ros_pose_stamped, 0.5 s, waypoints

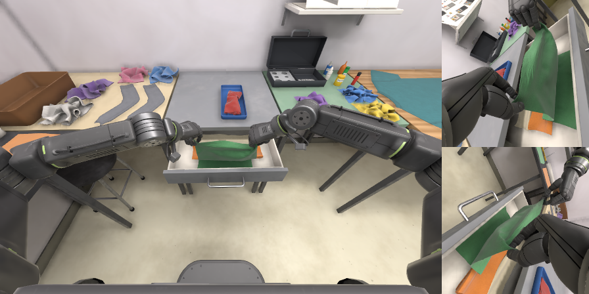R 514 -126 838, 38 0 -93, -11 99 -4, 0, tips 12 34 103, 15 46 104, 5 38 52, -9 36 47, -18 35 43. L 511 91 852, 28 0 -96, -63 76 -18, 0, tips 13 -34 103, 14 -47 104, 5 -38 53, -9 -36 47, -18 -35 43. Base. Head 0 49. Camera 132 0 1264, 66 0 -75, 0 -100 0
right_pose: {position: {x: 0.5136, y: -0.1256, z: 0.8381}, orientation: {x: -0.056, y: 0.980, z: -0.010, w: 0.193}}
right_gripper: {position: 0.0000}
right_thumb: {thumb_x: 0.0123, thumb_y: 0.0341, thumb_z: 0.1032}
right_index: {index_x: 0.0146, index_y: 0.0455, index_z: 0.1042}
right_middle: {middle_x: 0.0053, middle_y: 0.0378, middle_z: 0.0524}
right_ring: {ring_x: -0.0089, ring_y: 0.0359, ring_z: 0.0469}
right_little: {little_x: -0.0183, little_y: 0.0351, little_z: 0.0427}
left_pose: {position: {x: 0.5108, y: 0.0911, z: 0.8524}, orientation: {x: -0.344, y: 0.929, z: -0.048, w: 0.131}}
left_gripper: {position: 0.0000}
left_thumb: {thumb_x: 0.0130, thumb_y: -0.0343, thumb_z: 0.1035}
left_index: {index_x: 0.0136, index_y: -0.0469, index_z: 0.1044}
left_middle: {middle_x: 0.0053, middle_y: -0.0378, middle_z: 0.0529}
left_ring: {ring_x: -0.0087, ring_y: -0.0362, ring_z: 0.0472}
left_little: {little_x: -0.0183, little_y: -0.0347, little_z: 0.0429}
base: {forward: 0.0000, left: 0.0000, turn_left: 0.000}
head: {pan: 0.001, tilt: 0.852}

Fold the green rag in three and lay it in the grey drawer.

right_pose: {position: {x: 0.4819, y: -0.1258, z: 0.8076}, orientation: {x: -0.056, y: 0.980, z: -0.010, w: 0.191}}
right_thumb: {thumb_x: 0.0143, thumb_y: 0.0457, thumb_z: 0.0985}
right_index: {index_x: 0.0161, index_y: 0.0342, index_z: 0.0992}
right_middle: {middle_x: 0.0053, middle_y: 0.0378, middle_z: 0.0523}
right_ring: {ring_x: -0.0091, ring_y: 0.0361, ring_z: 0.0466}
right_little: {little_x: -0.0177, little_y: 0.0343, little_z: 0.0433}
left_pose: {position: {x: 0.4784, y: 0.0906, z: 0.8210}, orientation: {x: -0.343, y: 0.929, z: -0.047, w: 0.130}}
left_thumb: {thumb_x: 0.0139, thumb_y: -0.0465, thumb_z: 0.0985}
left_index: {index_x: 0.0156, index_y: -0.0349, index_z: 0.0996}
left_middle: {middle_x: 0.0053, middle_y: -0.0377, middle_z: 0.0528}
left_ring: {ring_x: -0.0090, ring_y: -0.0357, ring_z: 0.0469}
left_little: {little_x: -0.0178, little_y: -0.0346, little_z: 0.0434}
